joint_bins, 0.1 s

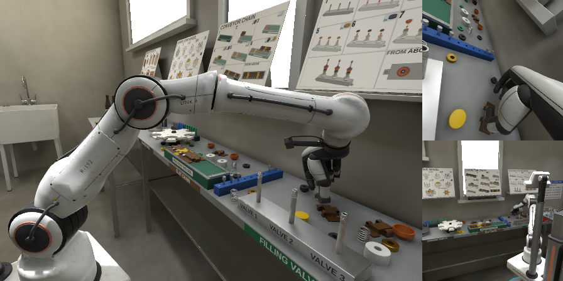R joints 46 34 65 14 84 -117, 623 -403 41, 8 -12 -99, 82 57 0, 27, tips 24 33 155, 23 101 156, 9 62 106, -14 57 94, -30 55 84. Torso joints 267. Base. Camera -39 -573 364, 72 64 -25, 67 -75 1

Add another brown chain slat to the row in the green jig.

131 135 119 127 133 120 51 128 128 128 128 128 128 128 128 128 128 128 128 128 128 128 128 128 128 128
